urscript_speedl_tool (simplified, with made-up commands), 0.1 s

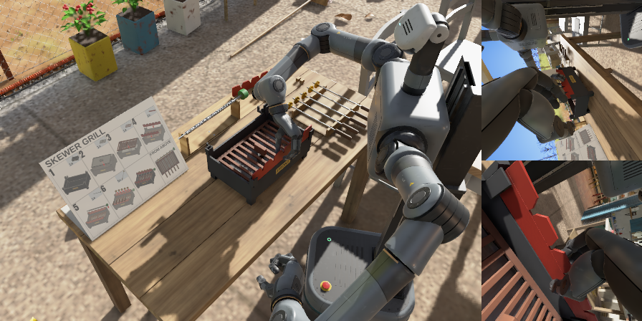R 137 1024 985, -28 89 -37, 81 1 -58, 25, tips 17 26 124, 25 67 125, 6 67 125, -14 67 121. L 60 905 479, -56 57 60, -72 4 -70, 34, tips 17 -22 123, 26 -72 125, 6 -72 125, -13 -40 66. Base. Camera 1165, -1 73 68, 100 1 0

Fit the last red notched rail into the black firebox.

right: speedl(in_tool([-0.044, -0.004, -0.122, 0.00, 0.00, 0.00]), a=5)
right: rq_move(190)
right: set_thumb([0.000, 0.000, 0.000])
right: set_index([0.000, 0.000, 0.000])
right: set_middle([0.000, 0.000, 0.000])
right: set_ring([0.000, 0.000, 0.000])
left: speedl(in_tool([0.000, 0.000, 0.000, 0.00, 0.00, 0.00]), a=5)
left: rq_move(163)
left: set_thumb([0.000, 0.000, 0.000])
left: set_index([0.000, 0.000, 0.000])
left: set_middle([0.000, 0.000, 0.000])
left: set_ring([0.000, 0.000, 0.000])
set_base([0.000, 0.000, 0.00])
